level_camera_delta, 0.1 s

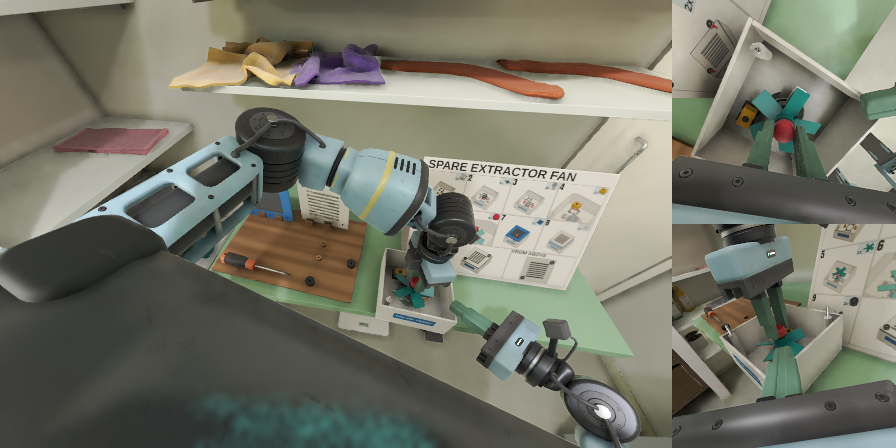R 256 469 185, -58 25 78, 80 0 60, 0. L 192 480 254, 1 100 0, 8 0 -100, 24. Base. Camera 1418, 0 74 67, 100 0 0

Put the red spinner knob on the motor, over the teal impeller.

R501504500499500499500 L500501502501500500476 B500500500
